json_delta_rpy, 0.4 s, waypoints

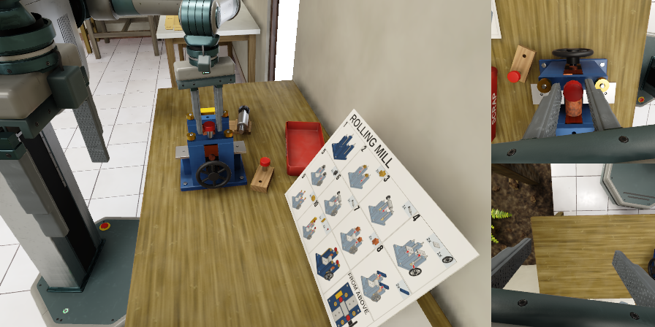R 368 -477 1139, 0 0 -100, 0 100 0, 128. L 489 -97 997, 0 0 -100, -96 -29 0, 38. Base. Camera 593 -789 1424, -1 79 -62, 100 2 0

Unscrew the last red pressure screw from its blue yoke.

{"right": {"position": {"x": 0.0, "y": 0.2, "z": 0.1}}, "left": {"position": {"x": 0.0, "y": 0.9, "z": 0.1}, "rotation": {"roll": -0.1, "pitch": 0.0, "yaw": 0.2}, "grip": 0.19}}
